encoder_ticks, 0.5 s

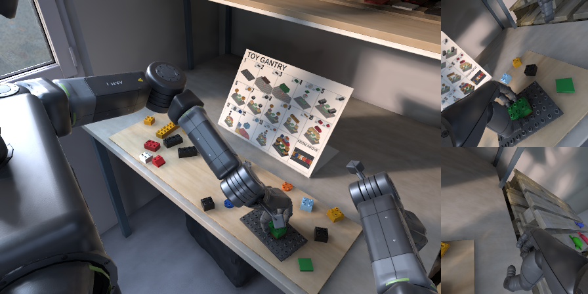R joints 72 31 -83 76 39 -73 79, 619 -214 88, 1 0 -100, 89 -45 1, 26, tips 16 18 106, 16 75 107, 6 44 74, -10 40 66, -22 39 60. L joints 80 15 -111 97 36 -71 102, 471 -2 33, 1 0 -100, -100 0 -1, 29, tips 16 -22 124, 24 -67 125, 1 -66 125, -10 -43 56, -22 -42 51. Torso joints 351. Base. Camera 73 -343 705, 43 64 -63, 83 -56 0
2870,2406,1100,2916,2486,1214,2948,26,16,18,106,16,75,107,6,44,74,-10,40,66,-22,39,60,2958,2219,782,3152,2456,1242,3203,29,16,-22,124,24,-67,125,1,-66,125,-10,-43,56,-22,-42,51,351,0,0,2048

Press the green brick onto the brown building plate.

2869,2407,1099,2919,2485,1213,2951,26,16,19,106,16,75,107,6,43,74,-10,40,66,-21,39,59,3009,2292,795,3260,2486,1202,3204,41,15,-18,124,24,-74,125,4,-74,125,-10,-40,61,-22,-40,56,352,0,0,2048
